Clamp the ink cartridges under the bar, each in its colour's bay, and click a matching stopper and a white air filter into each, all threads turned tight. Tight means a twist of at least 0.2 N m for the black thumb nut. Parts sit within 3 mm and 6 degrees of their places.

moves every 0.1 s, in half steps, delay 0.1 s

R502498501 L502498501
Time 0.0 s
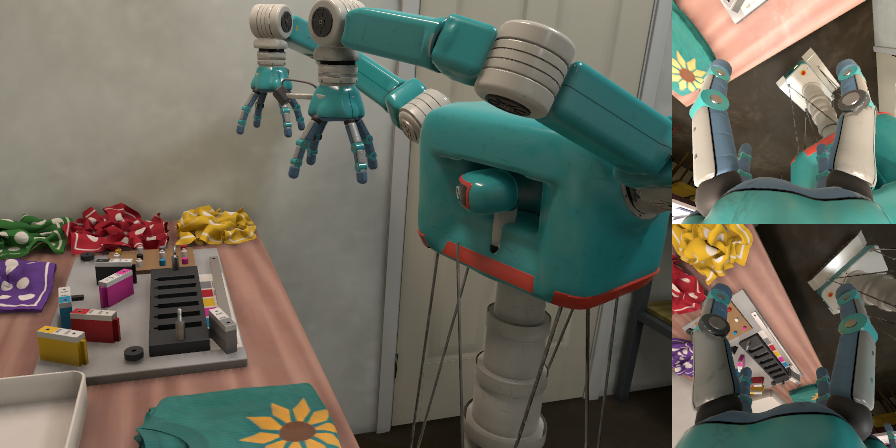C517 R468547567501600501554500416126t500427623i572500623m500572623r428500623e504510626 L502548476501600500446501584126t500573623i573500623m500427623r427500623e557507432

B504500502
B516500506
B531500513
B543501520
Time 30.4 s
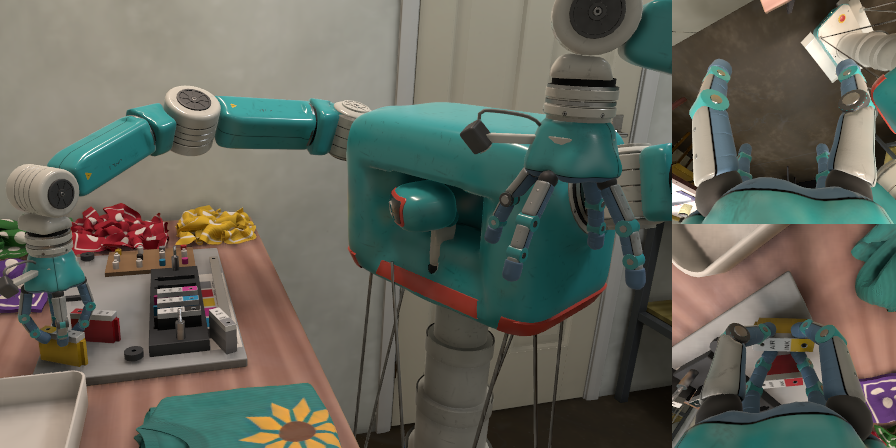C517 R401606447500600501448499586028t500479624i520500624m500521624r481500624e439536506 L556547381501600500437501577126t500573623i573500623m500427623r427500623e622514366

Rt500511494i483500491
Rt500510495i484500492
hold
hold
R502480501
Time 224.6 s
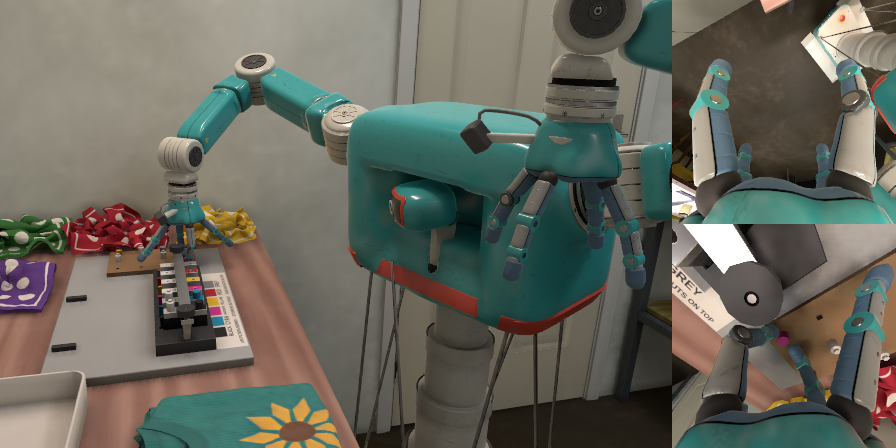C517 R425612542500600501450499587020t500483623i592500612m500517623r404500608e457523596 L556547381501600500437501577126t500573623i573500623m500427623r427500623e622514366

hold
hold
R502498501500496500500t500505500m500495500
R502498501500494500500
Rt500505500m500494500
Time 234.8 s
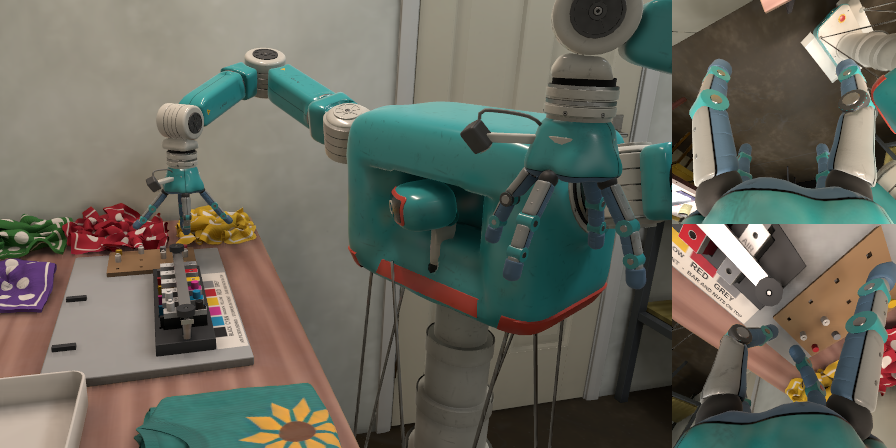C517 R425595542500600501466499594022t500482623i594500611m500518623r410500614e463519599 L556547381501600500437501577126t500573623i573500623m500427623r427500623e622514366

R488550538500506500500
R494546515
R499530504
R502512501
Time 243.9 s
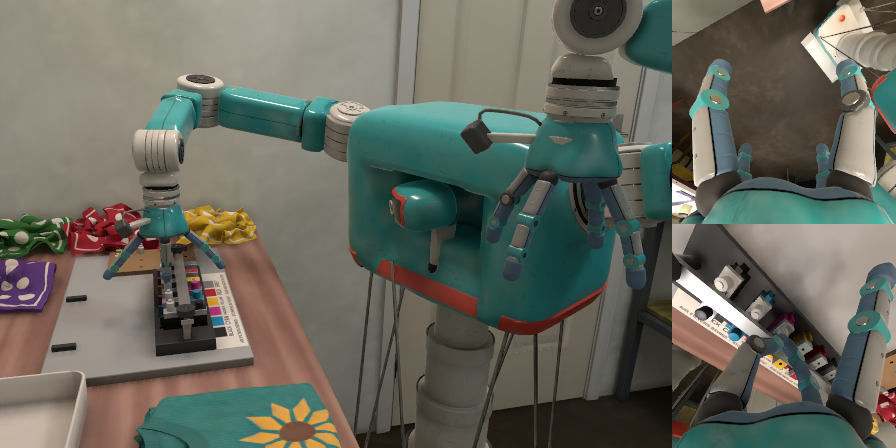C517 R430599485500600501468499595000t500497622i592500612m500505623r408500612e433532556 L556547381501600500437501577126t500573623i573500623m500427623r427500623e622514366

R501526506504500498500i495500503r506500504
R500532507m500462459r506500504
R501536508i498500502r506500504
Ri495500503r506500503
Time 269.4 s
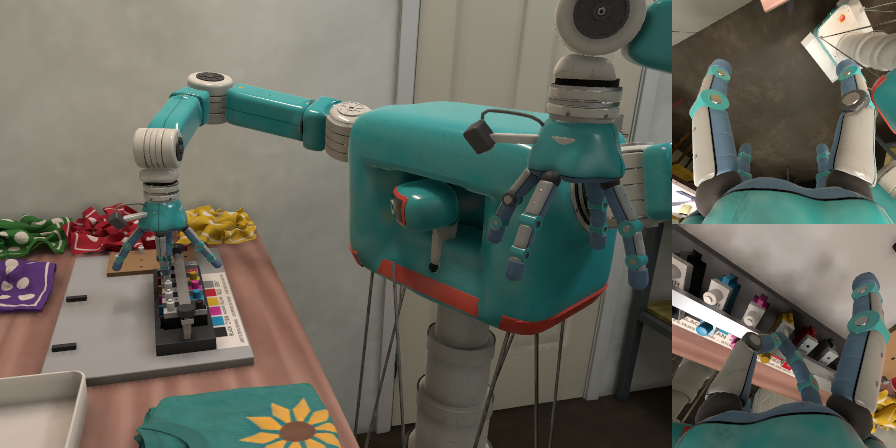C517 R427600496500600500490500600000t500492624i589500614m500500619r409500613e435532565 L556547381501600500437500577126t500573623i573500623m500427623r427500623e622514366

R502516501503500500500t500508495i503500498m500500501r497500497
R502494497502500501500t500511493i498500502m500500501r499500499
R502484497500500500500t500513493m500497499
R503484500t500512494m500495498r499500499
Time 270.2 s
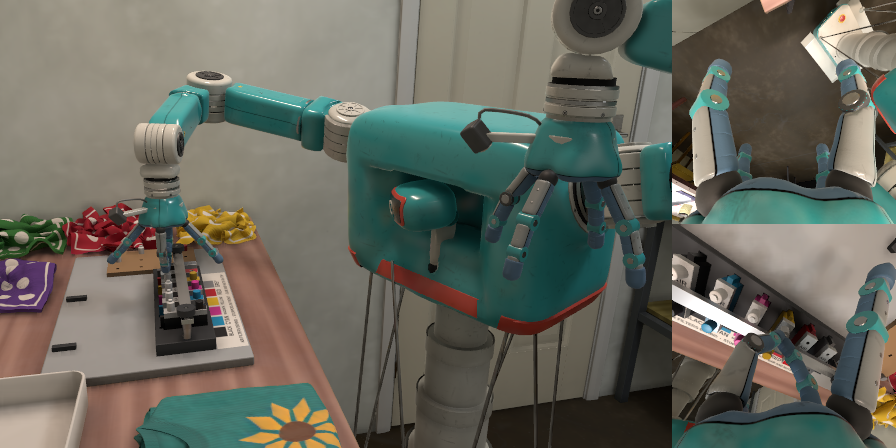C517 R428598495500600500490499600000t500492624i593500612m500499620r408500612e435531565 L556547381501600500437501577126t500573623i573500623m500427623r427500623e622514366

Rt500515491i499500501m500489492r504500503
R500486503t500512493m500493495r502500502
R501472506t500501496i502500498m500505500r497500498
R498470530500514500500t500492499i504500497m500516503r494500495
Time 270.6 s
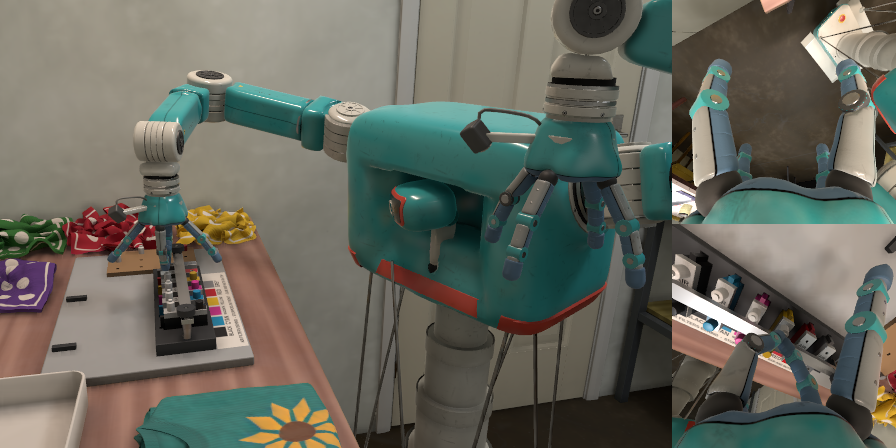C517 R428596495500600500490500600000t500492624i592500613m500499619r411500614e436531566 L556547381501600500437501577126t500573623i573500623m500427623r427500623e622514366

R494480564500534500500t500489500m500519504r494500495
R489490581500556500500t500491501m500515504
R491494579501574498500t500496500i502500498
R491496572501584498500
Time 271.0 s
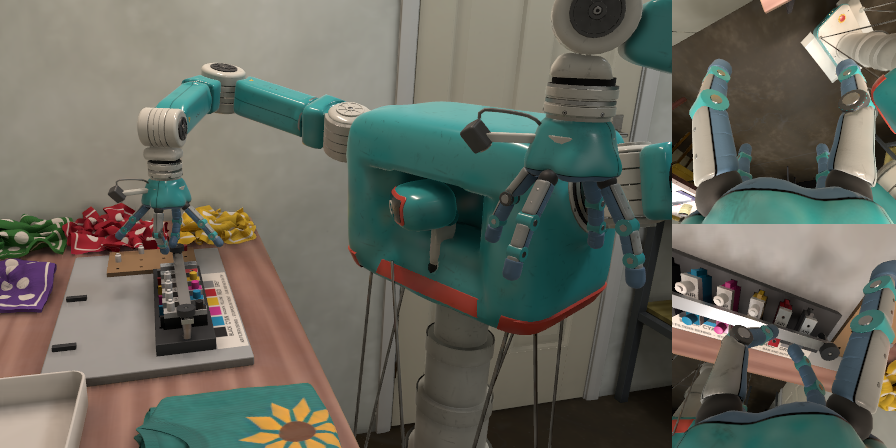C517 R426593509499600500521500598021t500482624i595500610m500516623r405500609e441527576 L556547381501600500437501577126t500573623i573500623m500427623r427500623e622514366

R492498570503586500500i501500499m500501500
R492500573502588501500
R492498570500588500500t500501500m500499500
R491498572500588500500
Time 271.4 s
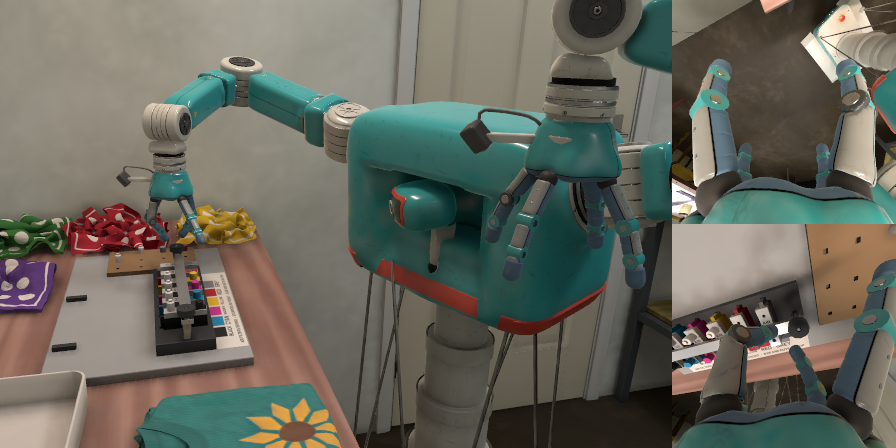C517 R424593524500600501576499565022t500482623i596500609m500518623r404500609e449524588 L556547381501600500437501577126t500573623i573500623m500427623r427500623e622514366

R491498572500586500500
R492498570500586500500
R491498572502588501500
R489498571502588501500
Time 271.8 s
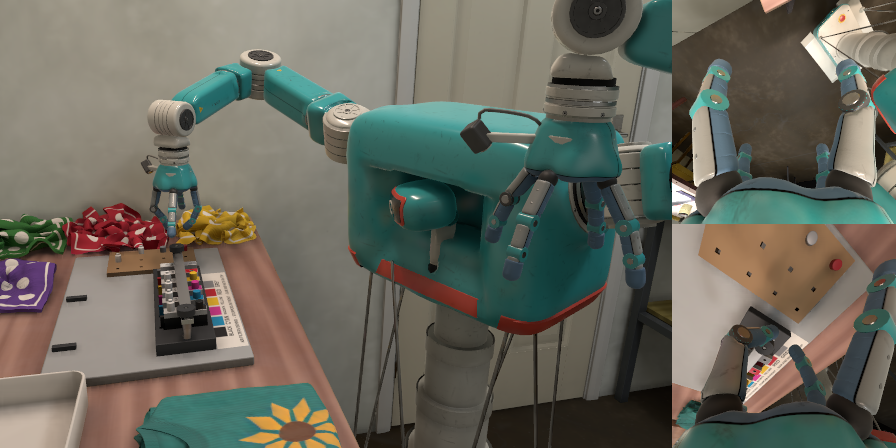C517 R422593539500600501600500506021t500483623i596500609m500517623r404500609e459521597 L556547381501600500437501577126t500573623i573500623m500427623r427500623e622514366

R492500570500588500500
R491510567500586500500e535494523
R491520567500588500500
R492536553500578500500
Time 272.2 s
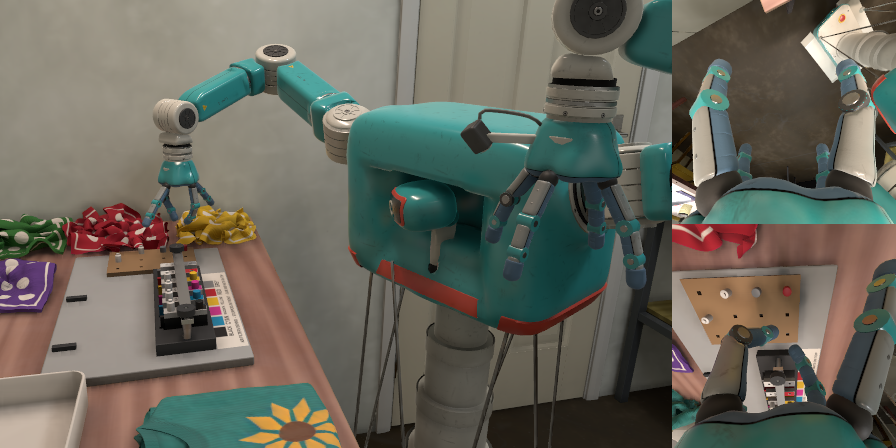C517 R421594554500600502583501444021t500483623i596500609m500517623r404500609e467518602 L556547381501600500437501577126t500573623i573500623m500427623r427500623e622514366

R495552541502568501500
R497554525502546501500
R499544512500524500500
R500526503
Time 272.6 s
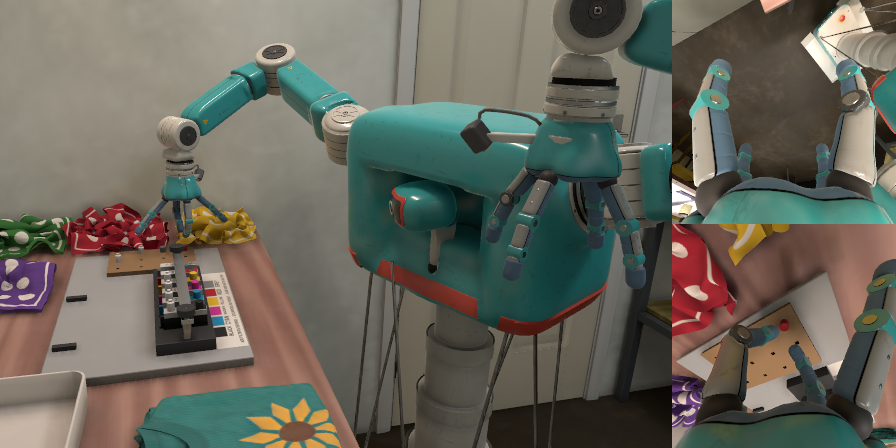C517 R420605562500600502551502414021t500483623i596500609m500517623r404500609e468518603 L556547381501600500437501577126t500573623i573500623m500427623r427500623e622514366

hold
hold
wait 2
R502506501
R502516501
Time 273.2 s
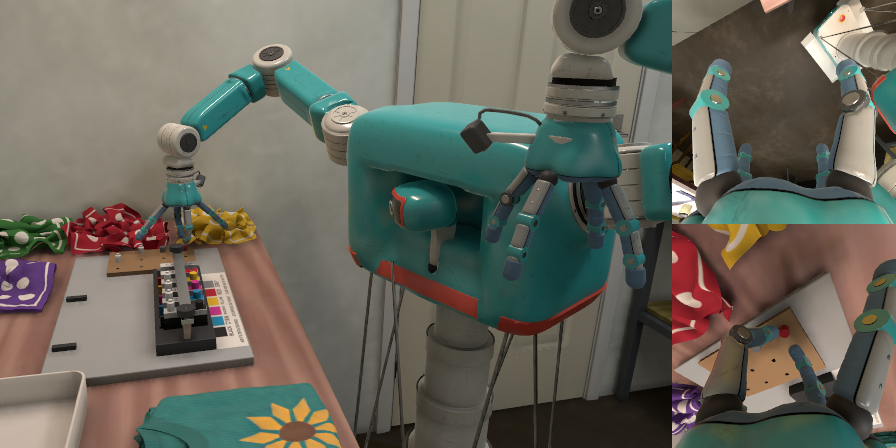C517 R420607562500600502550502413021t500483623i596500609m500517623r404500609e467519602 L556547381501600500437501577126t500573623i573500623m500427623r427500623e622514366

R502520501
R502518501
R500510500
hold
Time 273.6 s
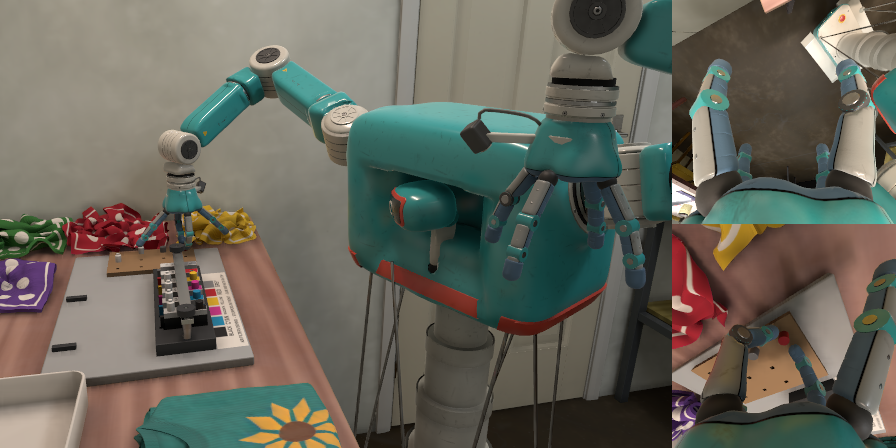C517 R420611562500600502550502414021t500483623i596500609m500517623r404500609e466519602 L556547381501600500437501577126t500573623i573500623m500427623r427500623e622514366

hold
hold
R502498501500498500500t500505500m500495500
R502498501500494500500
Rt500505500m500495500
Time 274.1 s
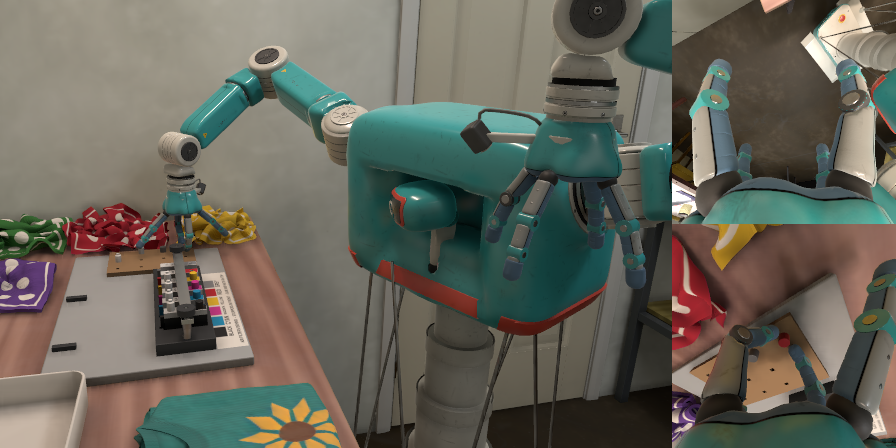C517 R420612562500600502551502414019t500484623i596500609m500516623r404500609e465520601 L556547381501600500437501577126t500573623i573500623m500427623r427500623e622514366

Rt500505500m500495500
Rt500505500m500494500
Rt500504497m500493496
Rt500512492i496500503m500481487r504500503
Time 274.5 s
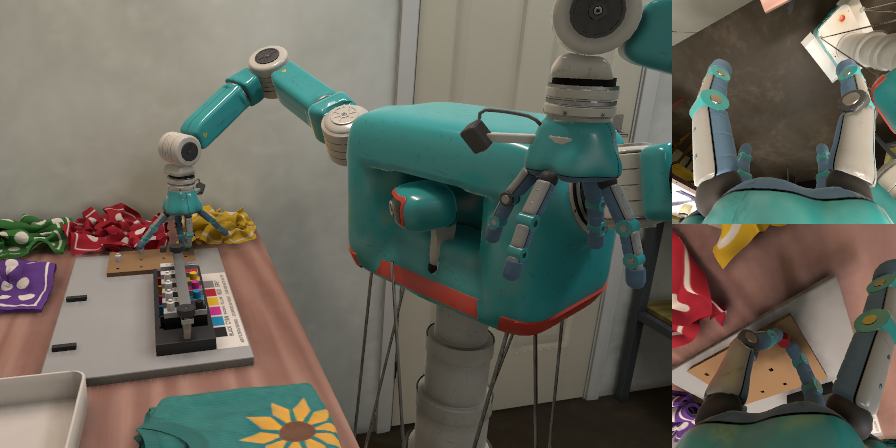C517 R420612562500600502552502415010t500489624i596500609m500512624r404500609e465520601 L556547381501600500437501577126t500573623i573500623m500427623r427500623e622514366

R500498500t500519486i495500504m500472478r505500504
R500494500t500521485i495500504m500471477r505500504
R500482500i495500504m500472479r505500504
R501464498t500520486i495500504r505500504
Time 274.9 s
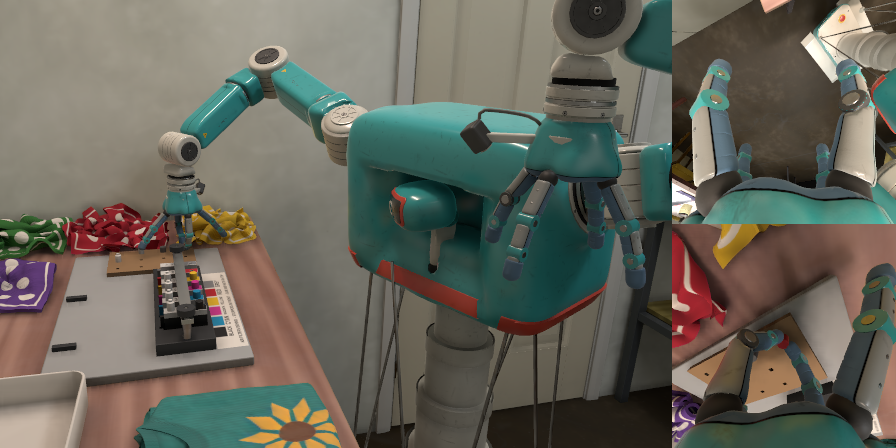C517 R420612562500600502552502415006t500490622i592500612m500510622r408500612e465520601 L556547381501600500437501577126t500573623i573500623m500427623r427500623e622514366

R502440497i494500504m500472478r506500504
R504424491i494500504r506500504
R512426469i494500504r506500504
R520440441i494500503r506500503
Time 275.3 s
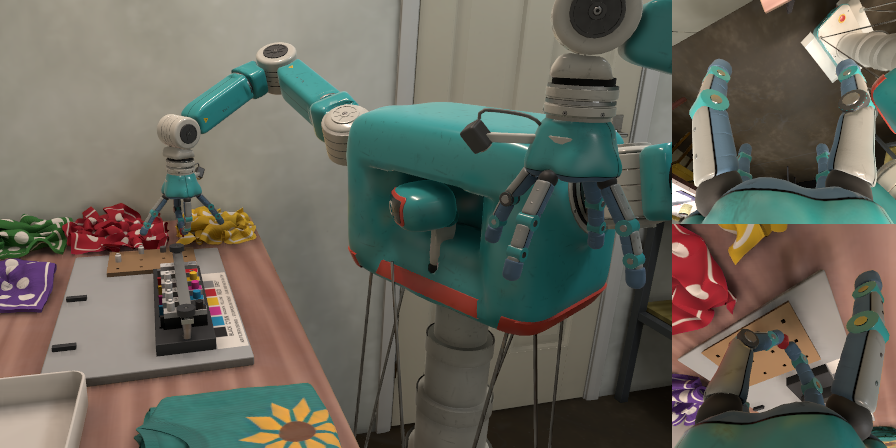C517 R420600561500600502552502415006t500490622i585500617m500510622r415500617e469517603 L556547381501600500437501577126t500573623i573500623m500427623r427500623e622514366

R527464416i495500503r505500503
R532486400
R535498392i496500502r504500502
R535500392i498500501r502500501
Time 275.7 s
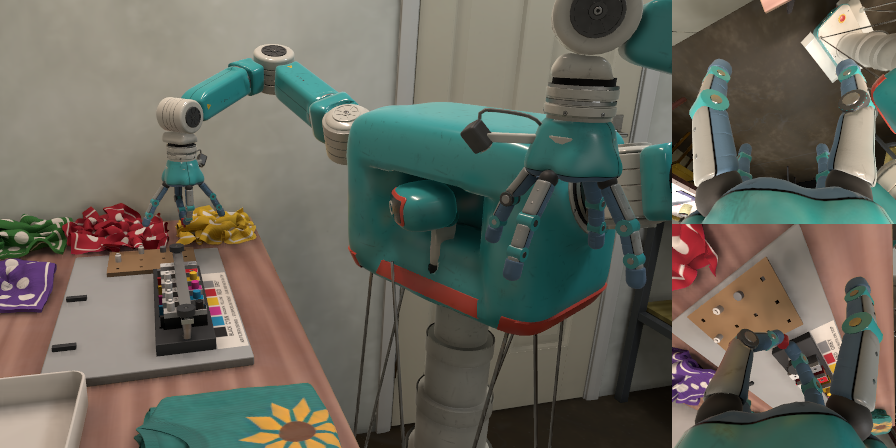C517 R425592544500600503552502415006t500490622i580500620m500510622r421500620e464518600 L556547381501600500437501577126t500573623i573500623m500427623r427500623e622514366

R535498392e430524443
R534498394i498500500r501500500e429522430
R531506402e436520428
R529520418
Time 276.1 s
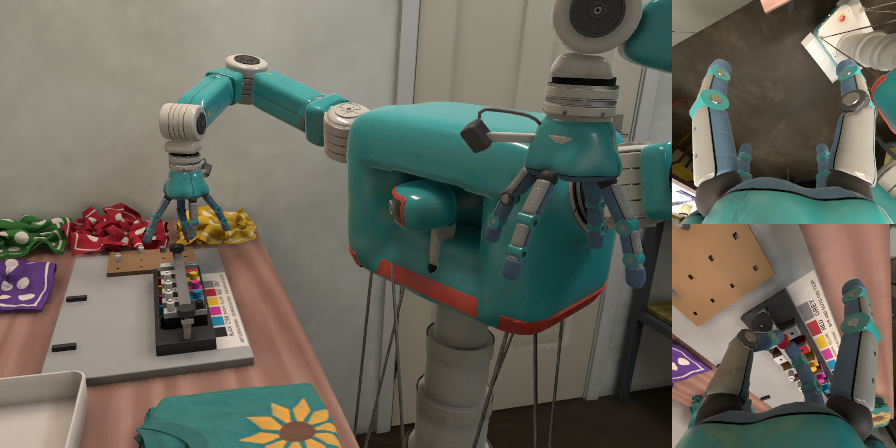C517 R432592521499600502552503415006t500490622i577500621m500510622r423500621e449524588 L556547381501600500437501577126t500573623i573500623m500427623r427500623e622514366

R520526448r501500500
R508528479
R502518497
hold
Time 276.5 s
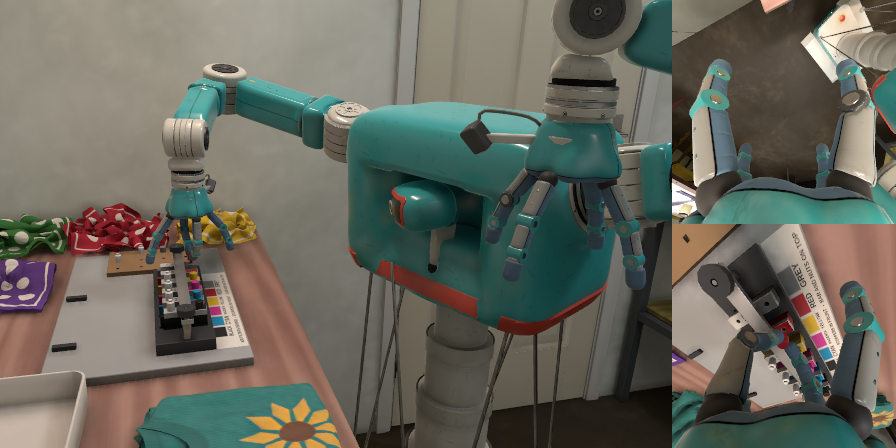C517 R436598509499600503552503415006t500490622i575500621m500510622r425500622e441528577 L556547381501600500437501577126t500573623i573500623m500427623r427500623e622514366

hold
hold
R502504501
R502510501499500502500
R500514500
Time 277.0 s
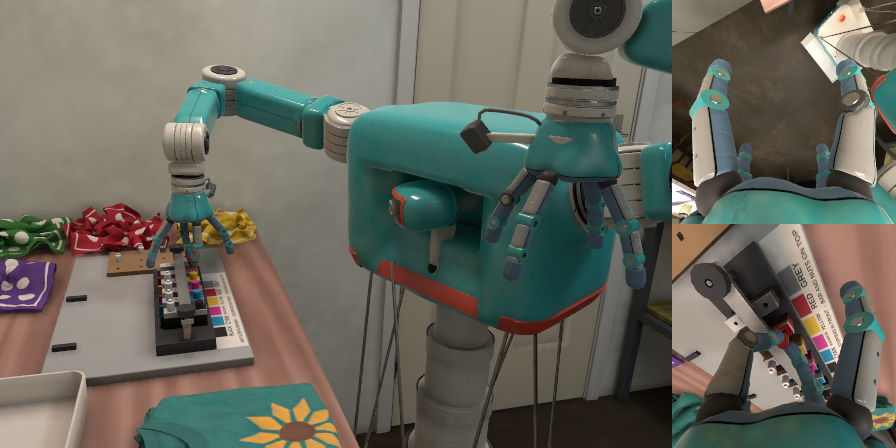C517 R436599509499600502552502415006t500490622i576500621m500510622r425500622e441529577 L556547381501600500437501577126t500573623i573500623m500427623r427500623e622514366

R500512500
R502506501
hold
hold
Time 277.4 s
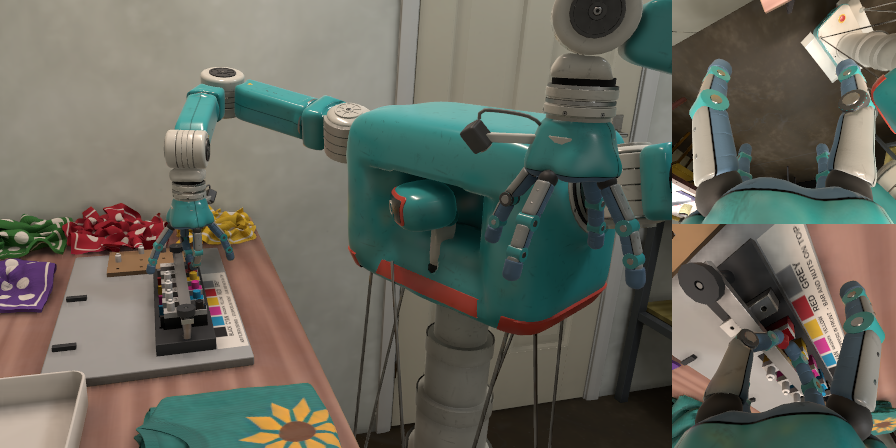C517 R436602508499600502552502415006t500490622i576500621m500510622r425500622e441530577 L556547381501600500437501577126t500573623i573500623m500427623r427500623e622514366

hold
Rt500510494m500484491
Rt500499500m500499500
Rt500499500m500501500
Rt500498500m500503500
R499498502t500497499m500503499
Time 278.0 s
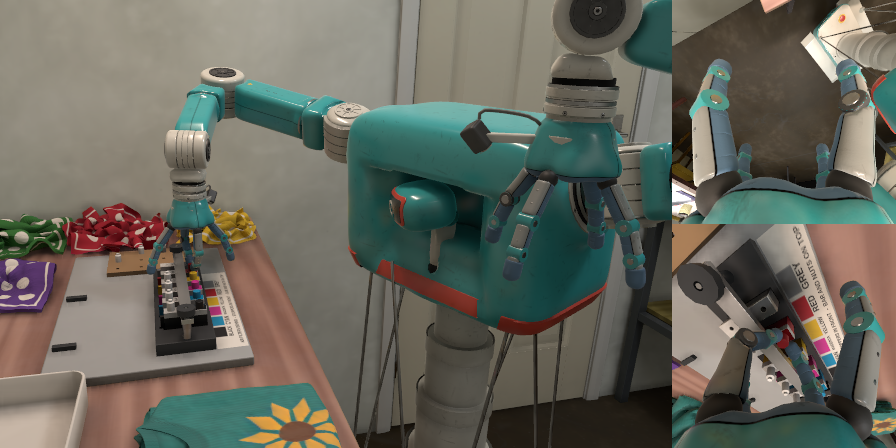C517 R436602509499600502552502415010t500488623i576500621m500511623r425500622e441530577 L556547381501600500437501577126t500573623i573500623m500427623r427500623e622514366

Ri501500499m500504499r499500499
Rt500498500i504500498m500503500r496500498
Rt500498501i510500495m500503501r491500496
Rt500498501i511500494r486500492
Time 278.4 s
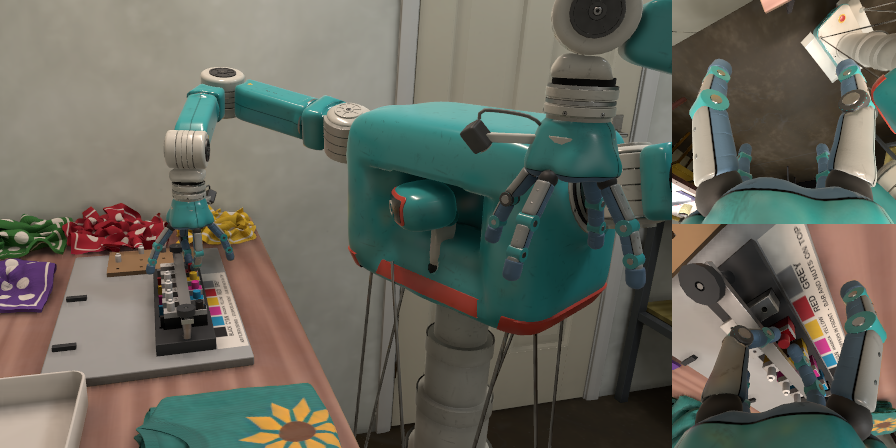C517 R436602509499600502552502415016t500485622i577500621m500515622r424500621e441530577 L556547381501600500437501577126t500573623i573500623m500427623r427500623e622514366

Ri513500492
R500492500t500499500m500501500r490500493
R500480500t500499500i506500496r493500495
R500476500i505500496r494500496
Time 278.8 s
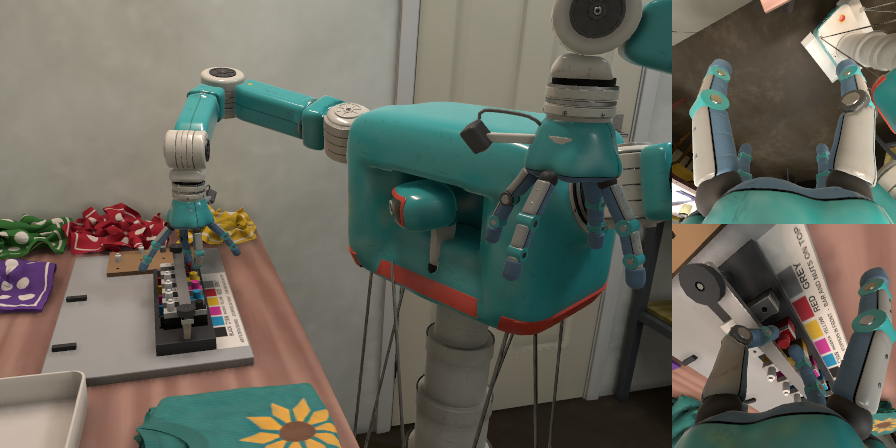C517 R436602509499600502552502415020t500483623i590500613m500517623r410500613e441530577 L556547381501600500437501577126t500573623i573500623m500427623r427500623e622514366

Ri504500497
R500494500
Rr499500499
hold
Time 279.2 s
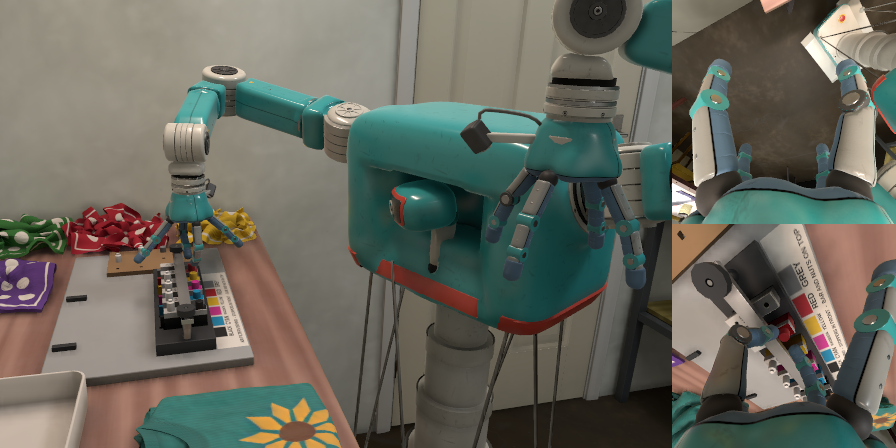C517 R435599508499600502552502415021t500483623i596500609m500517623r405500610e441529577 L556547381501600500437501577126t500573623i573500623m500427623r427500623e622514366

Rt500504500m500495500
R500498500501500498500
Rt500504500m500495500
Rt500504500m500495500
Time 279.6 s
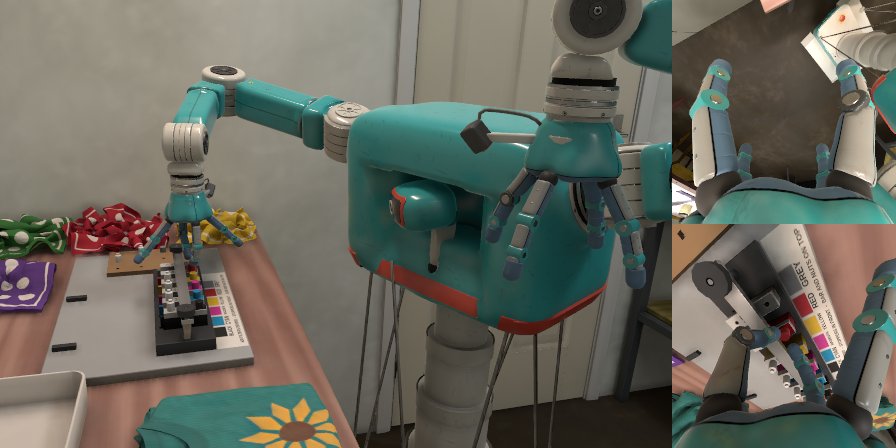C517 R435599508499600502552502415014t500486623i596500609m500514623r405500610e441529577 L556547381501600500437501577126t500573623i573500623m500427623r427500623e622514366

Rt500504500m500495500
R502498501t500504500m500495500
Rt500504500m500495500
R502500501t500504500m500494500
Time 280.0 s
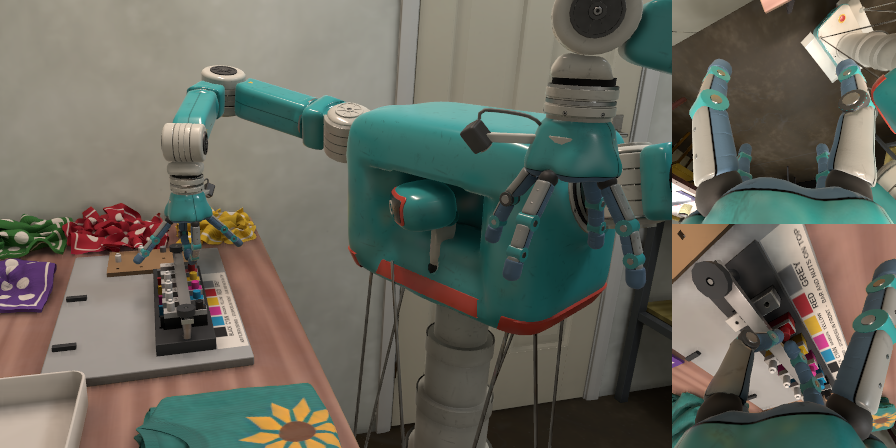C517 R435599508499600502552502415004t500491623i596500609m500508623r405500610e441529577 L556547381501600500437501577126t500573623i573500623m500427623r427500623e622514366

Rt500505500
R502500501t500505500
R502502501t500508495i499500501m500487492r500500499
R500506503t500512492i495500504m500481487r504500503
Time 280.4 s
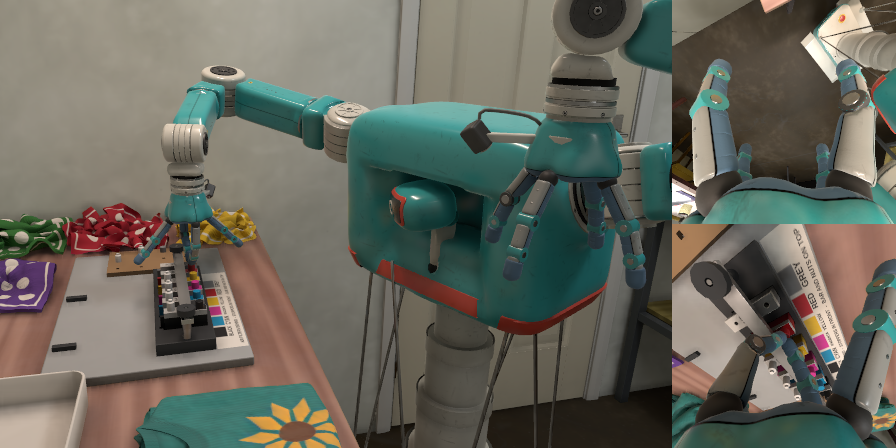C517 R435599508499600502552502415000t500495624i596500609m500505624r405500610e441529577 L556547381501600500437501577126t500573623i573500623m500427623r427500623e622514366

R500510503t500505497m500491495r508500506
R499514504t500504498i495500504m500494497r504500503
R498518506501500498500t500509495i495500504m500487492r499500499
R498524506t500520486i495500504m500472477
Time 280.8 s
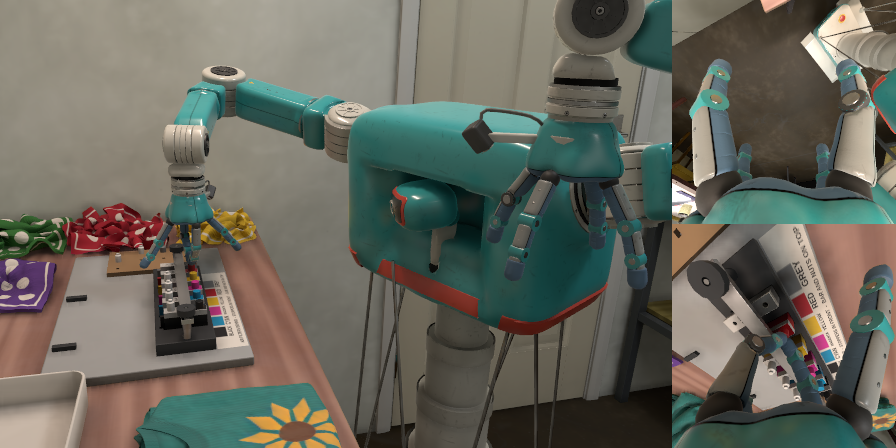C517 R436600508499600502552502415000t500495623i591500613m500503623r415500617e441529577 L556547381501600500437500577126t500573623i573500623m500427623r427500623e622514366

R498530506t500529475i495500503m500462459r497500498
R500534507502500497500t500529474i496500503m500461458r499500499
R500534507i496500503
Ri496500503r501500501
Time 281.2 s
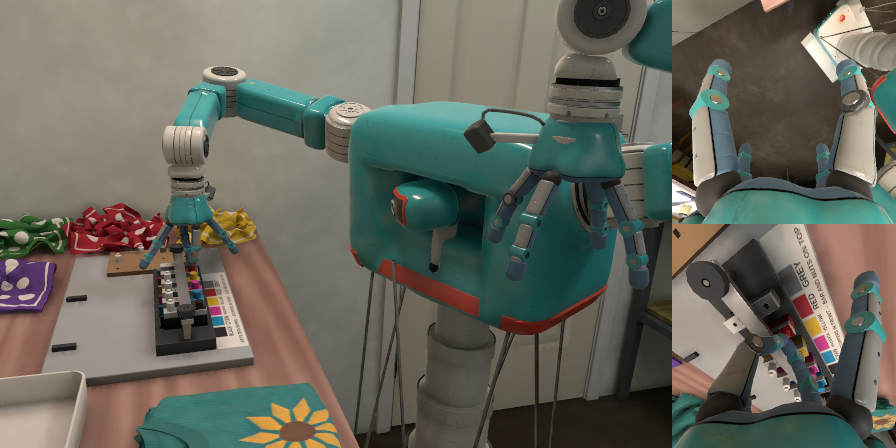C517 R435600508499600502552502415000t500497622i586500617m500503622r414500617e441529577 L556547381501600500437500577126t500573623i573500623m500427623r427500623e622514366

Ri499500500r504500502
hold
hold
R499510504501502498500r504500502
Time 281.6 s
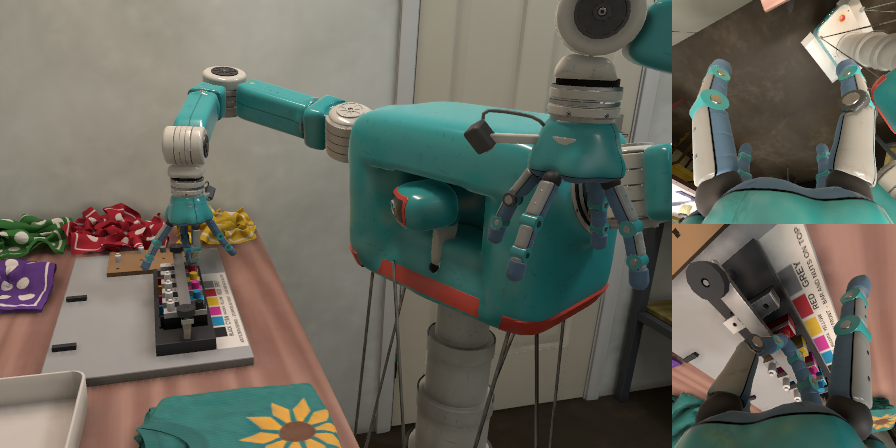C517 R435600508499600502553502415000t500497622i581500620m500503622r418500619e441530577 L556547381501600500437500577126t500573623i573500623m500427623r427500623e622514366

R500492503r505500503
R502488501500500500500
Rm500461457
R502494501r501500500
